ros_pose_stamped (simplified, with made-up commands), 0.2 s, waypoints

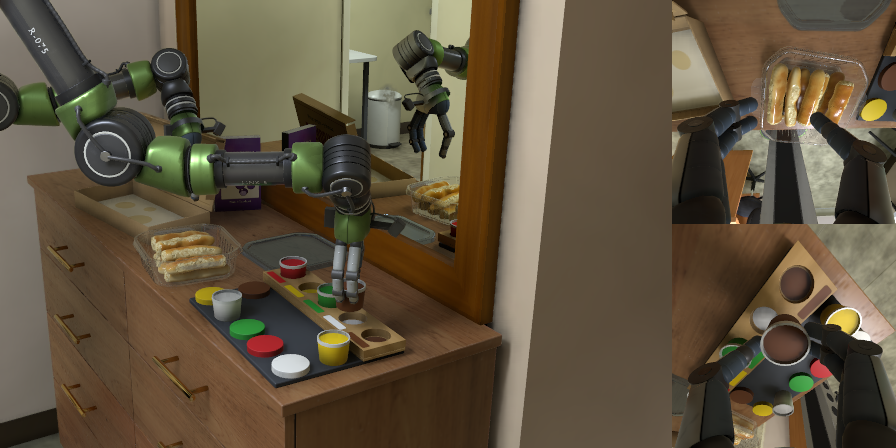R 527 -517 1002, -1 1 -100, -78 -63 0, 42, tips 0 -30 145, 12 29 146, -12 29 147. L 504 -33 1052, 0 -4 -100, -19 -98 4, 58, tips 0 38 146, 12 -37 146, -12 -37 147. Base. Camera -336 -1530 1588, 60 73 -34, 78 -63 2
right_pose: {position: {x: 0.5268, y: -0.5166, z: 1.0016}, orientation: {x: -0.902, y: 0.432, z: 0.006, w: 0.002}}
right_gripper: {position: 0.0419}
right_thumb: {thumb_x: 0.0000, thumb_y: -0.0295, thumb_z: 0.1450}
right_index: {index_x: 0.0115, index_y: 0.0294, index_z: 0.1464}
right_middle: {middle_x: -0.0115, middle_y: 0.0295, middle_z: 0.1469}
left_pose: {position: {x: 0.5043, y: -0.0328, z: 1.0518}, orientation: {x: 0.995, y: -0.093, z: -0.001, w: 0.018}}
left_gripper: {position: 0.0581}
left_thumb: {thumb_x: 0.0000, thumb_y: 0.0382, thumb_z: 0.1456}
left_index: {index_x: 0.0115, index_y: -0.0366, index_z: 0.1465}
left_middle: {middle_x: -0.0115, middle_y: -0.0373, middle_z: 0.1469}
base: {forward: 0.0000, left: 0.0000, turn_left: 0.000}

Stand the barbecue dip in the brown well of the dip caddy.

right_pose: {position: {x: 0.5390, y: -0.5651, z: 0.9816}, orientation: {x: -0.915, y: 0.404, z: -0.003, w: 0.000}}
right_gripper: {position: 0.0271}
right_thumb: {thumb_x: 0.0000, thumb_y: -0.0221, thumb_z: 0.1439}
right_index: {index_x: 0.0115, index_y: 0.0232, index_z: 0.1453}
right_middle: {middle_x: -0.0115, middle_y: 0.0222, middle_z: 0.1457}
left_pose: {position: {x: 0.5046, y: -0.0325, z: 1.0515}, orientation: {x: 0.995, y: -0.094, z: -0.002, w: 0.016}}
left_gripper: {position: 0.0584}
left_thumb: {thumb_x: 0.0000, thumb_y: 0.0388, thumb_z: 0.1456}
left_middle: {middle_x: -0.0115, middle_y: -0.0379, middle_z: 0.1468}
base: {forward: -0.0004, left: -0.0009, turn_left: 0.000}
